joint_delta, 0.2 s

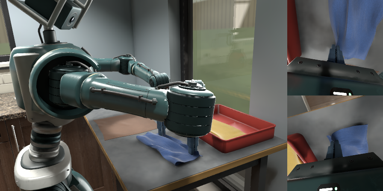R joints 82 57 -93 114 -97 84 -33, 407 -237 14, -2 0 -100, -100 -1 2, 2. L joints 84 6 -96 94 84 -83 0, 384 -58 14, 0 0 -100, -100 -2 0, 2. Torso joints 420. Base. Camera 10 -812 406, 36 89 -27, 92 -39 -6

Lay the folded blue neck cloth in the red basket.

R499501500500503501499498 L500501499499496501500498 B500500500
